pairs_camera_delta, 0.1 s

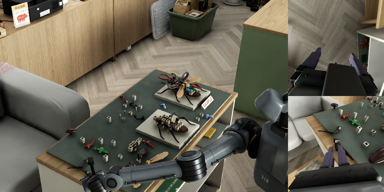R -230 346 1744, -28 5 96, 89 -37 28, 17. L 169 689 1539, -2 84 54, -55 -46 70, 94. Base. Camera 2110, 2 -84 -54

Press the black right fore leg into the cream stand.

R: position x=-3 y=+1 z=+15 rotation rx=-0.3 ry=-1.4 rz=+0.4 | L: position x=+0 y=+0 z=+0 | base forward=+0 left=+0 turn_left=+0.0
